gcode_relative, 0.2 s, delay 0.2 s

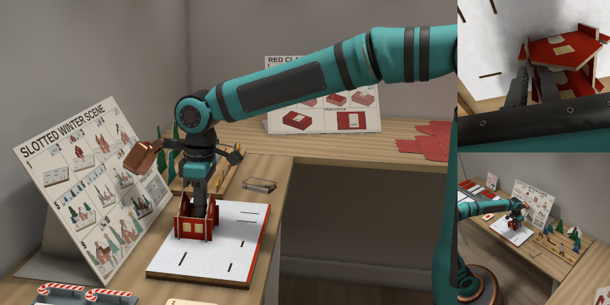R 603 40 57, 0 1 -100, -25 97 1, 18. Base. Camera 104 933 548, 41 -85 -33, -90 -43 0

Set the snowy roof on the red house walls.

G91 G1 X1.7 Y-7.8 Z27.8 A0.1 B0.2 C1.5 S17.8
